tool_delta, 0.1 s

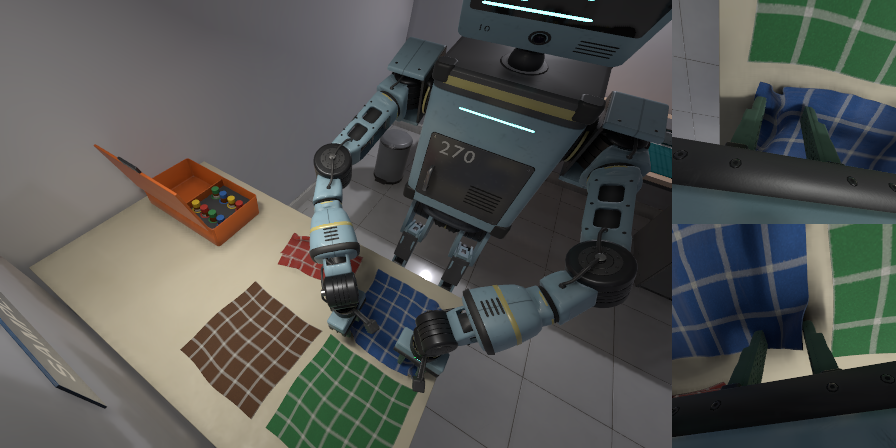R 88 809 357, 20 98 4, -51 14 -85, 40. L 234 807 254, -1 100 1, -83 -2 55, 40. Base. Camera 831, 4 74 67, 100 -6 0

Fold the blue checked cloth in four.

R498502495 L502496485502500501506
